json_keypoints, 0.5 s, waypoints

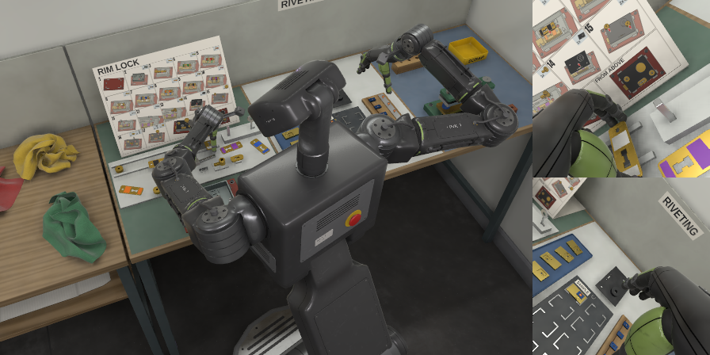R 301 -490 1101, 1 0 -100, 100 -1 1, 96, tips 15 -12 123, 21 106 124, 4 106 125, -13 107 122, -28 104 102. L 617 -84 853, 1 -1 -100, -97 25 -1, 69, tips 15 -2 125, 23 -85 126, 6 -86 125, -9 -41 57, -21 -40 52. Base. Camera -542 517 2169, 53 -38 -76, -60 -80 -2
{"right": {"points": [300.3, -490.3, 1221.4, 243.0, -489.4, 1101.0, 359.0, -490.1, 1101.7], "thumb": [15.0, -12.1, 123.1], "index": [21.1, 105.7, 124.2], "middle": [4.0, 106.3, 125.3], "ring": [-12.5, 106.7, 121.6], "little": [-28.1, 104.4, 102.2]}, "left": {"points": [615.7, -83.2, 973.2, 574.2, -72.9, 852.6, 660.4, -95.1, 853.8], "thumb": [15.1, -1.9, 124.5], "index": [23.5, -85.5, 125.6], "middle": [6.2, -86.2, 125.2], "ring": [-9.4, -41.2, 57.4], "little": [-21.1, -39.9, 52.3]}, "base": [0.0, 0.0, 0.000]}

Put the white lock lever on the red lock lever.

{"right": {"points": [299.9, -490.3, 1221.5, 242.7, -489.4, 1101.2, 358.7, -490.1, 1101.9], "thumb": [14.9, -12.0, 123.1]}, "left": {"points": [615.0, -83.6, 979.8, 580.3, -75.2, 859.3, 652.4, -93.8, 860.3], "thumb": [17.1, -21.8, 124.5], "index": [22.7, -76.2, 125.3], "middle": [6.2, -78.6, 124.3], "ring": [-10.0, -42.7, 55.9], "little": [-21.4, -41.6, 50.6]}, "base": [-0.2, 0.1, 0.000]}
